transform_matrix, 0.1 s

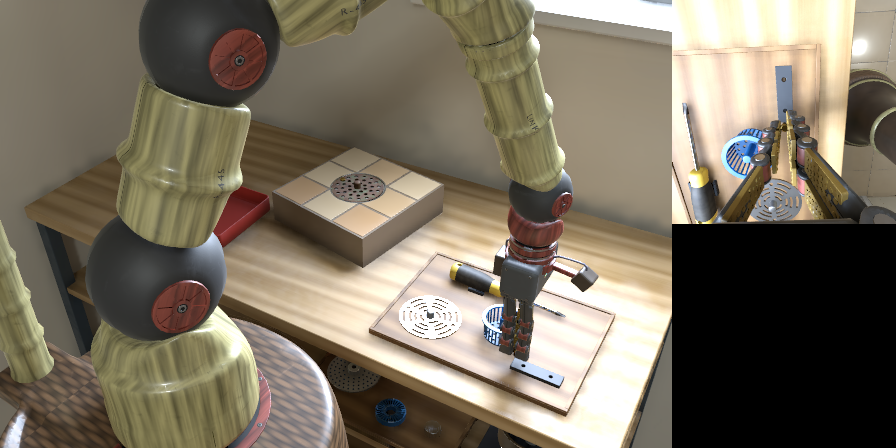R 509 -202 56, 0 0 -100, -100 -2 0, 7. Base. Camera -290 -450 849, 66 48 -57, 57 -82 -3
matrix: 0.023 -1.000 0.003 0.509 -1.000 -0.023 -0.002 -0.202 0.002 -0.003 -1.000 0.056; gripper: 0.007
base: 0.000 0.000 0.000

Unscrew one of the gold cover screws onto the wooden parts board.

matrix: 0.024 -1.000 0.003 0.510 -1.000 -0.024 -0.002 -0.216 0.002 -0.003 -1.000 0.055; gripper: 0.006
